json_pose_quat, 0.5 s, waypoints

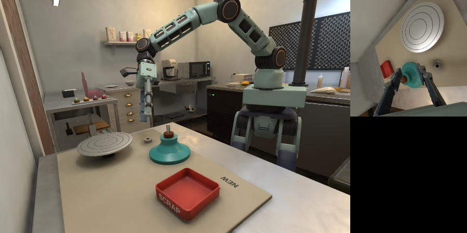R 622 -321 143, 50 33 -80, -40 -74 -54, 47. Camera 1077 101 306, -80 -53 -28, -53 84 -5
{"arm": {"position": [0.622, -0.321, 0.143], "rotation": [0.239, -0.910, 0.272, -0.201], "gripper": 0.047}}

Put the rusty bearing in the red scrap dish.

{"arm": {"position": [0.630, -0.243, 0.158], "rotation": [0.049, -0.990, 0.128, -0.037]}}
